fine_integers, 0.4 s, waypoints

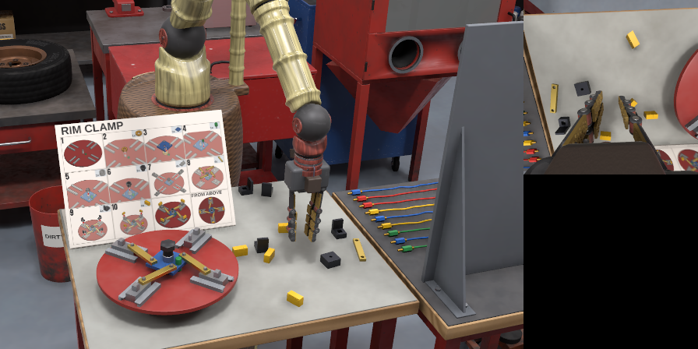R 676 89 99, 0 -1 -100, -6 -100 1, 32. Base. Camera 2006 -618 1041, -81 36 -47, 39 92 4
67567,8871,9858,31287,-951,-10,3236,0,0,0

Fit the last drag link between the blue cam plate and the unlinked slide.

66862,24576,7151,31032,-4735,22,3236,-2,4,1
